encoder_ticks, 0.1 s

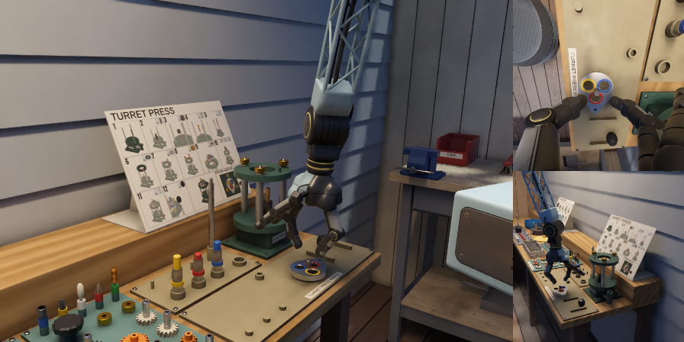R joints -7 49 -7 112 25 16 -44, 683 27 80, 8 4 -100, 92 39 9, 38, tips 0 -31 176, 30 124 157, 0 30 178, -30 124 158. Torso joints 702. Camera -99 604 488, 85 -47 -24, -48 -88 2
1970,2600,1974,3319,2335,2236,1544,38,0,-31,176,30,124,157,0,30,178,-30,124,158,702

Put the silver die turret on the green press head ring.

1984,2619,1990,3315,2338,2212,1537,31,0,-27,176,30,124,158,0,25,178,-30,125,157,702
